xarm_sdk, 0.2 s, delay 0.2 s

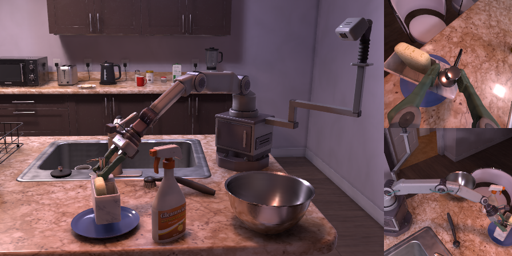R 721 -28 155, 68 -24 -69, -33 -95 1, 35. Camera 1377 889 574, -74 -63 -25, -65 76 1
arm.set_servo_cartesian([721.2, -27.7, 155.0, 179.6, -46.2, -18.7])
arm.set_gripper_position(294)

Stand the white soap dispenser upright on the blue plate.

arm.set_servo_cartesian([725.2, -27.1, 154.0, 180.3, -46.1, -18.9])
arm.set_gripper_position(211)
